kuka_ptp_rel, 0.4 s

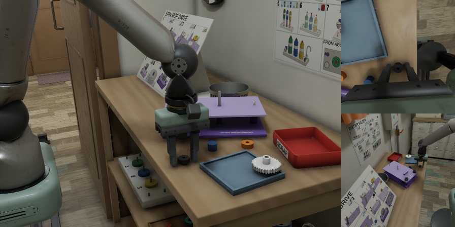R joints 46 18 17 116 -7 47 -114, 411 -228 815, 0 0 -100, -100 2 0, 40. Torso joints 354. Base. Camera 128 -935 1214, 32 88 -35, 93 -36 -5

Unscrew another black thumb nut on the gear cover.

PTP_REL {A1 0.24, A2 -1.79, A3 0.22, A4 -1.11, A5 0.88, A6 2.82, A7 -0.21}
